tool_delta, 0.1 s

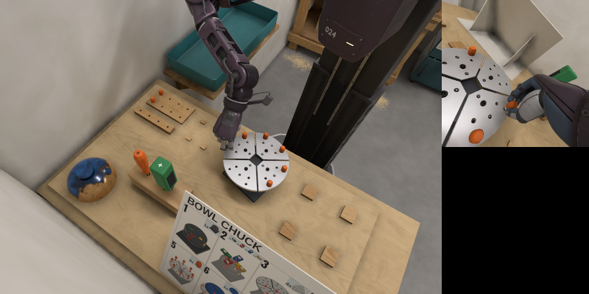R 38 709 432, 1 100 0, -41 0 -91, 9, tips 13 27 104, 21 48 105, 5 49 105, -9 35 49, -18 34 44. Base. Camera 854, 1 86 51, 100 -2 0

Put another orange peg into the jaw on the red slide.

R501499502500500500491t501509497i499495498m500496498r500501500l501500501 B500500500
